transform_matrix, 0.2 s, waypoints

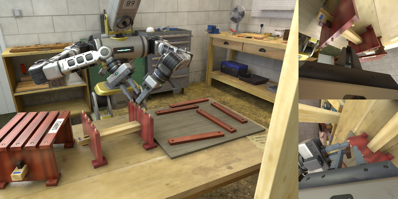R 479 -79 239, 58 36 -73, -43 -62 -65, 32. L 503 -58 218, -31 -54 -78, 67 -71 22, 14. Base. Camera 1318 -362 580, -85 36 -38, 39 92 -2
right matrix: 0.689 -0.429 0.584 0.479 -0.694 -0.623 0.361 -0.079 0.209 -0.654 -0.727 0.239; gripper: 0.032
left matrix: 0.674 0.672 -0.306 0.503 0.459 -0.706 -0.539 -0.058 -0.578 0.223 -0.785 0.218; gripper: 0.014
base: 0.000 0.000 0.000

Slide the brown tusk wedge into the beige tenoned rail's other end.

right matrix: 0.690 -0.429 0.584 0.479 -0.694 -0.623 0.362 -0.079 0.209 -0.654 -0.727 0.240; gripper: 0.000
left gripper: 0.000
